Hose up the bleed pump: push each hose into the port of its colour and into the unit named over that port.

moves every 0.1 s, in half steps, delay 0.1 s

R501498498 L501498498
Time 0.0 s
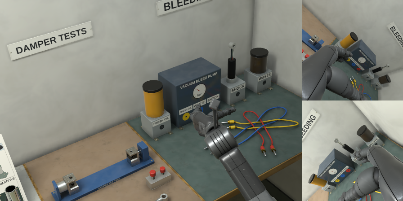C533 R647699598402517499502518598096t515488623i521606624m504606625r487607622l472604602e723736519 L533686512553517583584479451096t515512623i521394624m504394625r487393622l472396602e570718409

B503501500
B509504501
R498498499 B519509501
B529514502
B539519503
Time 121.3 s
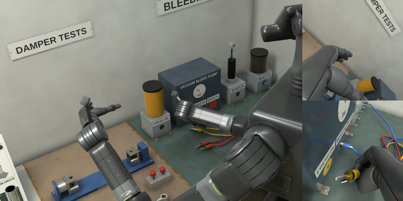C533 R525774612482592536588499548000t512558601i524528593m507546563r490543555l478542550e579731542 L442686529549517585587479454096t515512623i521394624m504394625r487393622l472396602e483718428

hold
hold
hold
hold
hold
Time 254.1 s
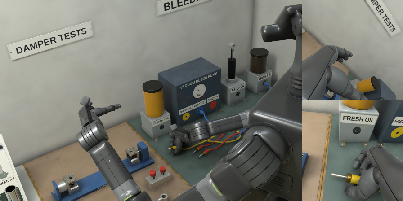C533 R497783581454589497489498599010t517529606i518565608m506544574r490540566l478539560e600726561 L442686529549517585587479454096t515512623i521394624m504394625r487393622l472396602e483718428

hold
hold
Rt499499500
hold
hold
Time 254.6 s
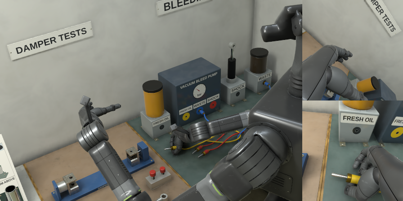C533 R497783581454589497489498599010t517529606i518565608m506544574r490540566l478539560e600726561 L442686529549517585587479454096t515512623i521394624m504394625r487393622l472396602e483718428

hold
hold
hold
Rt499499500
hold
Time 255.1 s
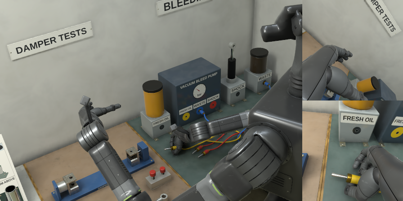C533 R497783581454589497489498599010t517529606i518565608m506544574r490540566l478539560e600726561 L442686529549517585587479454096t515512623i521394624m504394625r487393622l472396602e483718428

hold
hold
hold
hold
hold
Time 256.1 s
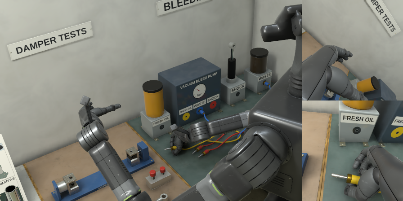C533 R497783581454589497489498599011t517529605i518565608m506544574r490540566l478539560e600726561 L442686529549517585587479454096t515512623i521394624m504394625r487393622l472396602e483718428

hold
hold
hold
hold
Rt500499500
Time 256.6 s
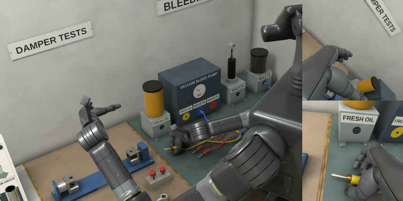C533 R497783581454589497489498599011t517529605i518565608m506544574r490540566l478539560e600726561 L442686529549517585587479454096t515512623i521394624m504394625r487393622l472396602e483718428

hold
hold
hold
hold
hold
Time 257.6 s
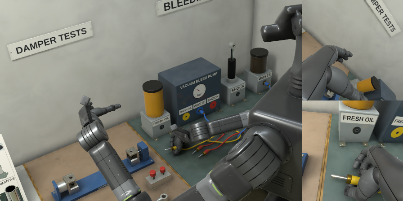C533 R497783581454589497489498599012t517527605i518565608m506544574r490540566l478539560e600726561 L442686529549517585587479454096t515512623i521394624m504394625r487393622l472396602e483718428

hold
hold
hold
hold
hold
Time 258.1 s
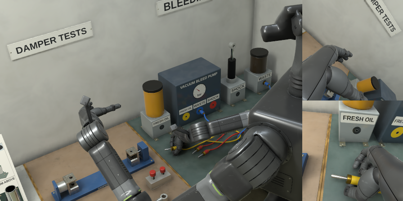C533 R497783581454589497489498599012t517527605i518565608m506544574r490540566l478539560e600726561 L442686529549517585587479454096t515512623i521394624m504394625r487393622l472396602e483718428

hold
hold
hold
hold
hold
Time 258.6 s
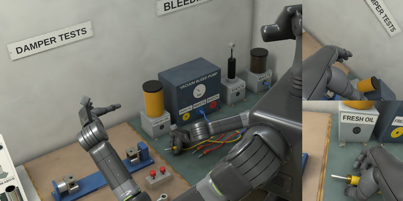C533 R497783581454589497489498599012t517527605i518565608m506544574r490540566l478539560e600726561 L442686529549517585587479454096t515512623i521394624m504394625r487393622l472396602e483718428

hold
hold
Rt500499500
hold
hold
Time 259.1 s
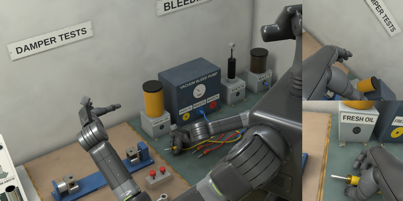C533 R497783581454589497489498599012t517527605i518565608m506544574r490540566l478539560e600726561 L442686529549517585587479454096t515512623i521394624m504394625r487393622l472396602e483718428

Rt500499501
hold
hold
hold
hold
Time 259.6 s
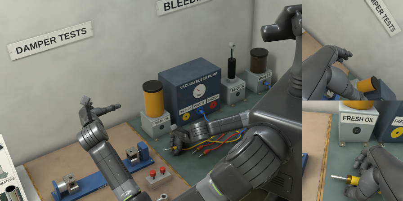C533 R497783581454589497489498599013t517526606i518565608m506544574r490540566l478539560e600726561 L442686529549517585587479454096t515512623i521394624m504394625r487393622l472396602e483718428

hold
hold
R502498498498498498500t499494501i499506500
R504496497498494496500t497486503i498511500
R506496497499494494500t495480506i498515505
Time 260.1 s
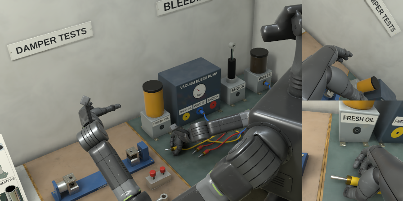C533 R497783581455589495487499599021t517521607i517570608m506544574r490540566l478539560e600726562 L442686529549517585587479454096t515512623i521394624m504394625r487393622l472396602e483718428

R507496495499492492500t493475511i498517513
R507498493497492492500t494476512i499514516
R509506491497492492500t493479509i500510512
R509516491497494490500t496487504i500512506
R507520493495494489500t502498501i500514502
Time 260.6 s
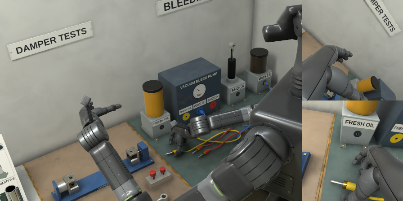C533 R499779580460591493482499598055t511494621i516585626m506544574r490540566l478539560e601724564 L443685528549517585587479454096t515512623i521394624m504394625r487393622l472396602e483718428

R506520497493492489500t504501500
R506518501493492489500t505504502i499512499
R504516502t503505502i499511498
R503514504t500505502i499512498
R503512506i499511497
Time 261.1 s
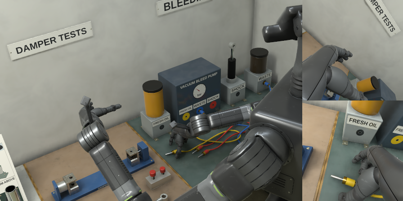C533 R499779578465593491477501597054t517499624i516593627m506544574r490540566l478539560e600723566 L442686528549517585587479454096t515512623i521394624m504394625r487393622l472396602e483718428

R503508506i498509497
R503504504
R503500504i498505498
R504498502i498502499
R502496502i498500499
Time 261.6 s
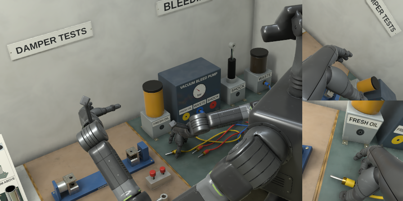C533 R499779579466593489477502597057t515500624i515600624m506544574r490540566l478539560e601723566 L442686529549517585587479454096t515512623i521394624m504394625r487393622l472396602e483718428

R502496500i498498500
Ri499496500
R502496498i500496501
Ri501495501
hold
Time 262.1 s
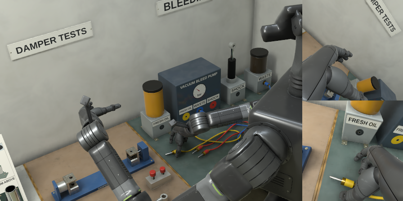C533 R500779579466593489477503597055t515500624i514596625m506544574r490540566l478539560e601723566 L442686529549517585587479454096t515512623i521394624m504394625r487393622l472396602e483718428

Ri501496501
Ri500497501
Ri500497501
hold
hold
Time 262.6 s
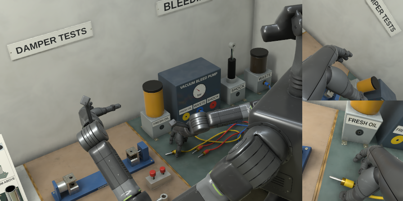C533 R500778579466593489477503597053t515500624i515593626m506544574r490540566l478539560e601723566 L442686529549517585587479454096t515512623i521394624m504394625r487393622l472396602e483718428

hold
hold
hold
hold
hold
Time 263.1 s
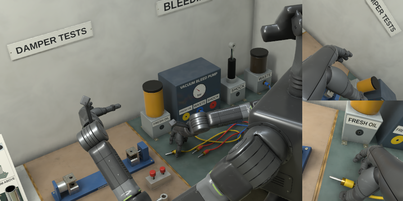C533 R500778579466593489477503597053t515500624i515593626m506544574r490540566l478539560e601723566 L442686529549517585587479454096t515512623i521394624m504394625r487393622l472396602e483718428

hold
Ri501498500
hold
hold
hold
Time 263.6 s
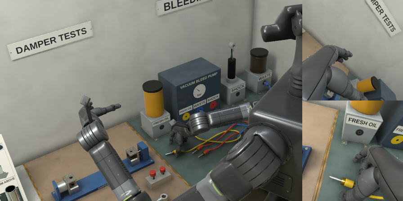C533 R500778579466593489477503597053t515500624i515593625m506544574r490540566l478539560e601723566 L442686529549517585587479454096t515512623i521394624m504394625r487393622l472396602e483718428

Ri500499500
hold
hold
hold
hold
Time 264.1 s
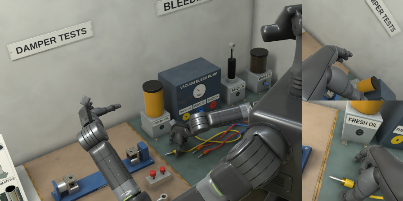C533 R500778579466593489477503597053t515500624i515593625m506544574r490540566l478539560e601723566 L442686529549517585587479454096t515512623i521394624m504394625r487393622l472396602e483718428

Ri499499500
hold
Ri499500500
hold
hold
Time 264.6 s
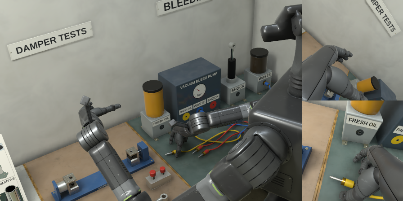C533 R500778579466593489477503597053t515500624i515593625m506544574r490540566l478539560e601723566 L442686529549517585587479454096t515512623i521394624m504394625r487393622l472396602e483718428

hold
hold
hold
hold
hold
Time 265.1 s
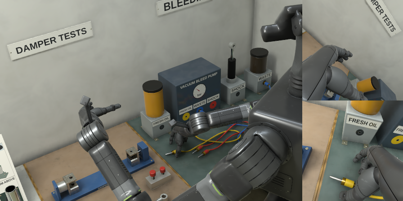C533 R500778579466593489477503597053t515500624i515593625m506544574r490540566l478539560e601723566 L442686529549517585587479454096t515512623i521394624m504394625r487393622l472396602e483718428

hold
hold
hold
hold
hold
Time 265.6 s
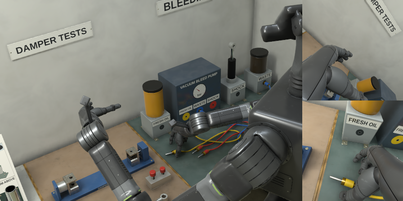C533 R500778579466593489477503597053t515500624i515593625m506544574r490540566l478539560e601723566 L442686529549517585587479454096t515512623i521394624m504394625r487393622l472396602e483718428

Ri500500501
hold
Ri500501500
hold
Ri500501499
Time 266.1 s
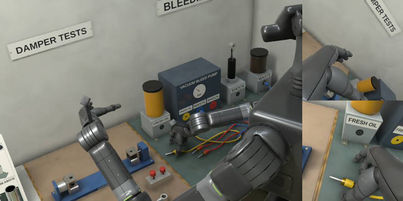C533 R500778579466593489477503597053t515500624i515593626m506544574r490540566l478539560e601723566 L442686528549517585587479454096t515512623i521394624m504394625r487393622l472396602e483718428

hold
hold
Ri500501500
hold
hold
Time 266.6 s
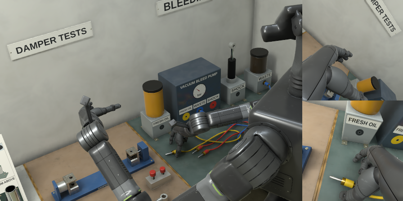C533 R500778579466593489477503597053t515500624i515593625m506544574r490540566l478539560e601723566 L442686529549517585587479454096t515512623i521394624m504394625r487393622l472396602e483718428

hold
hold
hold
Ri500502499
hold
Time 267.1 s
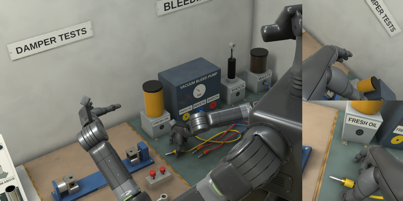C533 R500778579466593489477503597053t515500624i515593625m506544574r490540566l478539560e601723566 L442686529549517585587479454096t515512623i521394624m504394625r487393622l472396602e483718428

hold
Ri499501500
hold
hold
Ri500499500
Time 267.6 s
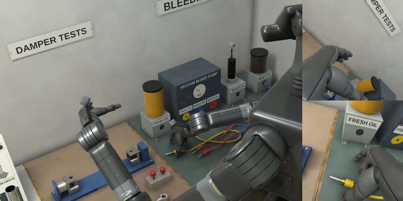C533 R500779579466593489477503597054t515500624i515595625m506544574r490540566l478539560e601723566 L442686529549517585587479454096t515512623i521394624m504394625r487393622l472396602e483718428

hold
Ri500499501
Ri500499501
hold
Ri500499500
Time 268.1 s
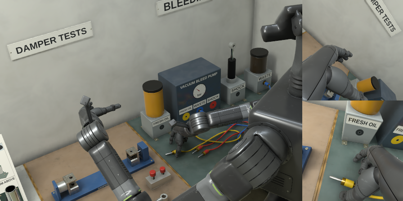C533 R500778579466593489477503597054t515500624i515594626m506544574r490540566l478539560e601723566 L442686529549517585587479454096t515512623i521394624m504394625r487393622l472396602e483718428

hold
Ri500498500
hold
hold
hold
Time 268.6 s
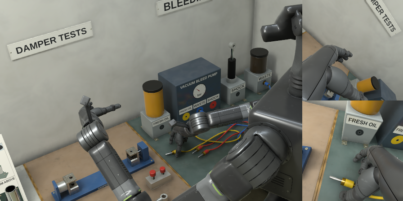C533 R500778579466593489477503597053t515500624i515594625m506544574r490540566l478539560e601723566 L442686529549517585587479454096t515512623i521394624m504394625r487393622l472396602e483718428

hold
hold
hold
hold
hold
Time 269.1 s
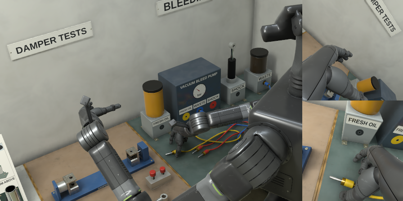C533 R500778579466593489477503597053t515500624i515594625m506544574r490540566l478539560e601723566 L442686529549517585587479454096t515512623i521394624m504394625r487393622l472396602e483718428

hold
hold
hold
hold
hold
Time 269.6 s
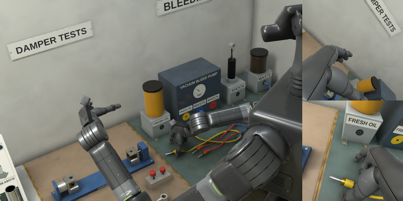C533 R500778579466593489477503597053t515500624i515594625m506544574r490540566l478539560e601723566 L442686529549517585587479454096t515512623i521394624m504394625r487393622l472396602e483718428

hold
Ri501498500
hold
hold
hold
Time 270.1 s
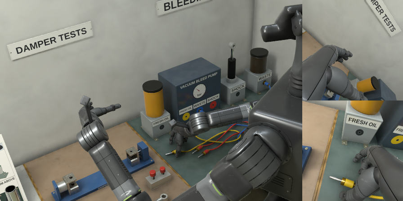C533 R500779579466593489477503597053t515500624i516593625m506544574r490540566l478539560e601723566 L442686529549517585587479454096t515512623i521394624m504394625r487393622l472396602e483718428

Ri500499500
Ri499499500
hold
hold
hold
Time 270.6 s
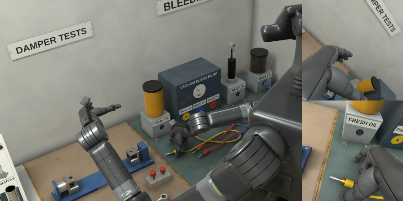C533 R500778579466593489477503597053t515500624i515593625m506544574r490540566l478539560e601723566 L442686529549517585587479454096t515512623i521394624m504394625r487393622l472396602e483718428

hold
hold
hold
hold
hold
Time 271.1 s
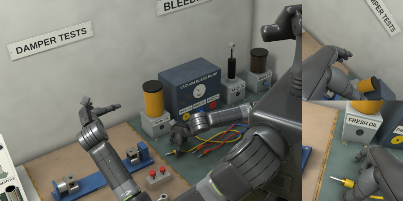C533 R500778579466593489477503597053t515500624i515593625m506544574r490540566l478539560e601723566 L442686529549517585587479454096t515512623i521394624m504394625r487393622l472396602e483718428

Ri500500501
hold
hold
hold
hold
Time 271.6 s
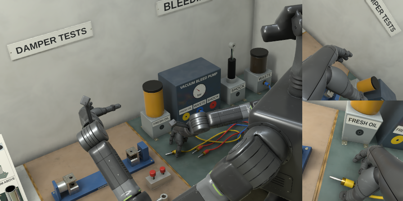C533 R500778579466593489477503597053t515500624i515593626m506544574r490540566l478539560e601723566 L442686528549517585587479454096t515512623i521394624m504394625r487393622l472396602e483718428

Ri499500499
Ri499501499
hold
hold
hold
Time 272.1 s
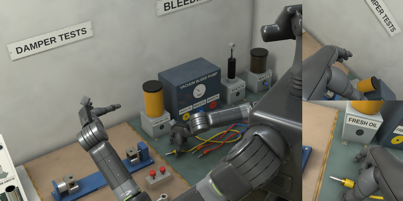C533 R500778579466593489477503597053t515500624i515593625m506544574r490540566l478539560e601723566 L442686529549517585587479454096t515512623i521394624m504394625r487393622l472396602e483718428

hold
hold
hold
hold
hold
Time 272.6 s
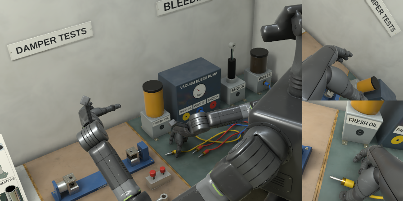C533 R500778579466593489477503597053t515500624i515593625m506544574r490540566l478539560e601723566 L442686529549517585587479454096t515512623i521394624m504394625r487393622l472396602e483718428

Ri500501500
hold
hold
hold
hold
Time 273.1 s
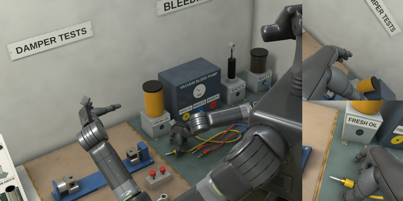C533 R500778579466593489477503597053t515500624i515593625m506544574r490540566l478539560e601723566 L442686529549517585587479454096t515512623i521394624m504394625r487393622l472396602e483718428

hold
hold
hold
hold
hold
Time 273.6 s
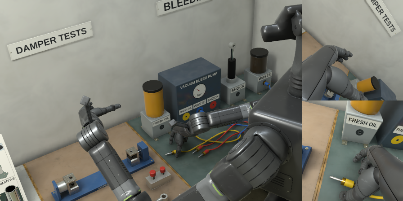C533 R500778579466593489477503597053t515500624i515593625m506544574r490540566l478539560e601723566 L442686529549517585587479454096t515512623i521394624m504394625r487393622l472396602e483718428

hold
hold
hold
hold
hold
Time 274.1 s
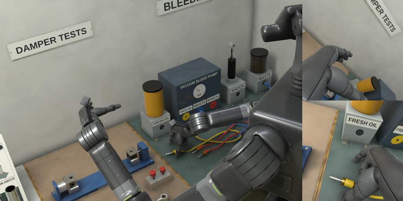C533 R500778579466593489477503597053t515500624i515593625m506544574r490540566l478539560e601723566 L442686529549517585587479454096t515512623i521394624m504394625r487393622l472396602e483718428

hold
hold
Ri499502499
hold
hold
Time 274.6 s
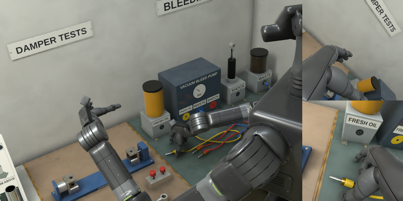C533 R500779579466593489477503597054t515500624i515594625m506544574r490540566l478539560e601723566 L442686529549517585587479454096t515512623i521394624m504394625r487393622l472396602e483718428

hold
hold
Ri500500501
Ri500499501
hold
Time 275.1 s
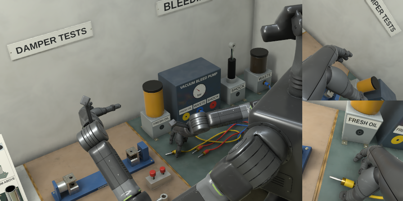C533 R500778579466593489477503597054t515500624i514594625m506544574r490540566l478539560e601723566 L442686529549517585587479454096t515512623i521394624m504394625r487393622l472396602e483718428

hold
hold
Ri501499500
hold
hold
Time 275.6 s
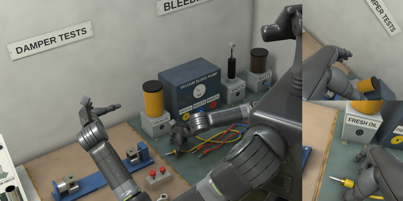C533 R500778579466593489477503597054t515500624i515594625m506544574r490540566l478539560e601723566 L442686529549517585587479454096t515512623i521394624m504394625r487393622l472396602e483718428

hold
Ri500499500
hold
hold
hold
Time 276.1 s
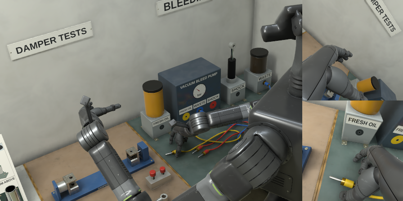C533 R500779579466593489477503597054t515500624i515594625m506544574r490540566l478539560e601723566 L442686529549517585587479454096t515512623i521394624m504394625r487393622l472396602e483718428

Ri500498500
hold
hold
hold
hold
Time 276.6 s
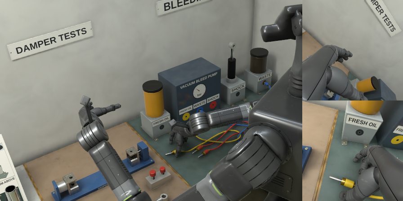C533 R500779579466593489477503597053t515500624i515593625m506544574r490540566l478539560e601723566 L442686529549517585587479454096t515512623i521394624m504394625r487393622l472396602e483718428

Ri500499501
hold
hold
hold
hold
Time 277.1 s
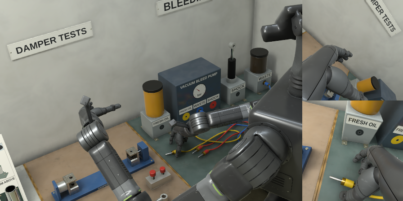C533 R500778579466593489477503597053t515500624i515593626m506544574r490540566l478539560e601723566 L442686529549517585587479454096t515512623i521394624m504394625r487393622l472396602e483718428

R502500496500498500500t500503500
R503498494502494500500t500506497i500495496
R505498491504490502500t500511490i500491489
R508498487504488502500t500512483i500489485
R508500485506486503500t500509486i501490486
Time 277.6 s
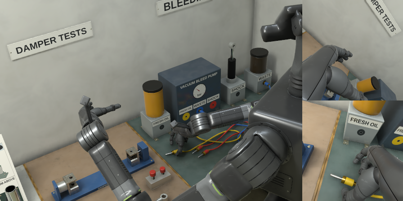C533 R500779578466593489472501596036t516512615i515582616m506544574r490540566l478539560e602723566 L442686529549517585587479454096t515512623i521394624m504394625r487393622l472396602e483718428

R508500483506484503500t501510492i502490492
R506502485506486503500t501510497i501490497
R505502491504490500500t501510499i500494499e507494507
R503504494502494500500t501507500i501495500
R502504498t500501500i500499500
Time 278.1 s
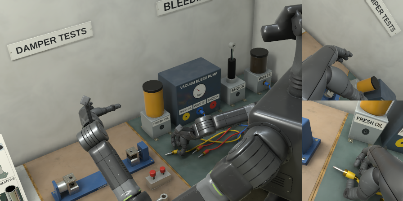C533 R501779575466593489463497593015t517526607i517570608m506544574r490540566l478539560e605722568 L442686529549517585587479454096t515512623i521394624m504394625r487393622l472396602e483718428

R502508498t500499499i501494498m500500499r500500499l501500499
R500508498t500497500i500498500m500500501r499500500l501500500
R500508498t500502500m500500501r499500500
R502506498t501509497i501492497m500500499r500500499l500500499
R502506500t500501500i500499500m500500499r501500500l500499500
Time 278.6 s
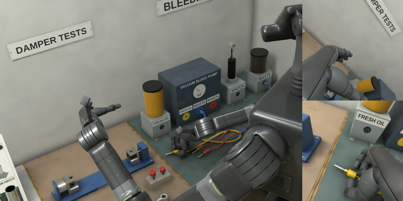C533 R501782575466593489463497593011t517528606i518565607m506543574r490540566l479539559e605723567 L442686529549517585587479454096t515512623i521394624m504394625r487393622l472396602e483718428

R502504500t500503499i500496499l500499500
R502504500t500498502i499504502m500500501r500500501l500500501
R502502498t500499501
R502502498
hold
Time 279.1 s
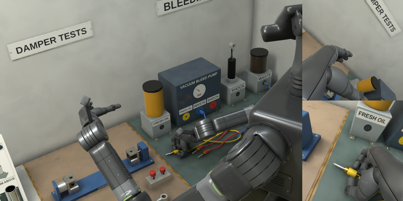C533 R501783574466593489463497593011t517529606i517566608m506543574r490540566l479539560e605723566 L442686529549517585587479454096t515512623i521394624m504394625r487393622l472396602e483718428

R500500500
hold
hold
hold
hold
